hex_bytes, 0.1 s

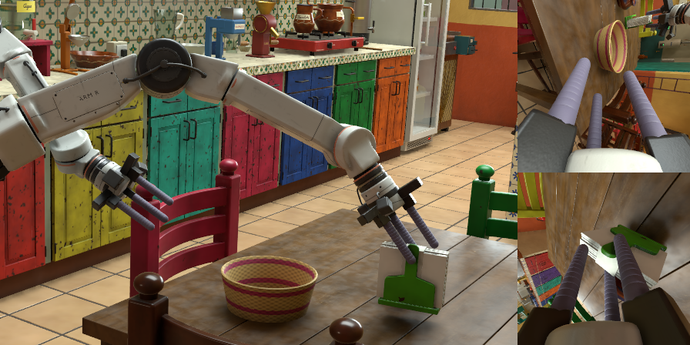R 339 518 1599, 60 77 -23, -67 32 -67, 47. L -185 522 1775, 83 47 -30, 44 -88 -16, 59. Camera 1448, 1 23 97, 100 -5 0

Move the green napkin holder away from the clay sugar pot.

85D7CE7598008008009D08008008008008008007CC
